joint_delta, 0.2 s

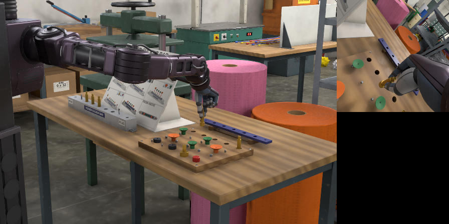R joints 105 104 -112 98 87 -48 -3, 369 -516 111, -3 0 -100, 100 -5 -3, 2, tips 13 29 104, 13 49 106, 5 37 56, -9 35 50, -18 34 45. Torso joints 638. Base. Camera -1039 -1154 550, 85 46 -27, 48 -88 0

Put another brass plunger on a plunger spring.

R470501523632406470661499t501506498i501494498m500500501r500500500l500500500 B500500500
